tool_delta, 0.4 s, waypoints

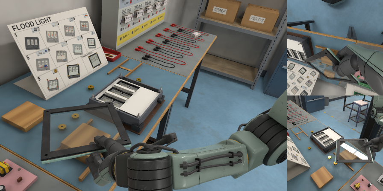R -63 447 423, -58 5 82, 3 100 -4, 0, tips 21 60 144, 30 77 148, 8 77 148, -13 51 67. Base. Camera 576, 7 57 82, 99 -13 0

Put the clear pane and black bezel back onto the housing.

R500496500502500500500t504526484i498483494m499482492r500500500 B500500500
